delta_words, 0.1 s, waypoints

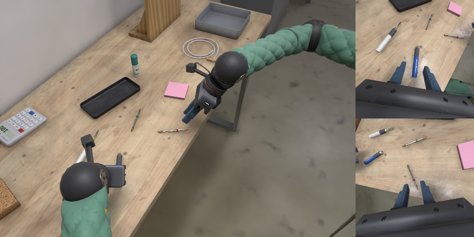R 28 672 629, -55 83 -8, 14 18 97, 30. L -180 676 430, 3 77 63, 100 -2 -2, 45. Camera 735, 0 74 68, 100 0 0

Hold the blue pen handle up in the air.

R left 4 down 10 near 12 tipaway 8 ccw 10 tipright 2 L right 2 down 8 near 4 tipnear 6 ccw 2 tipleft 1
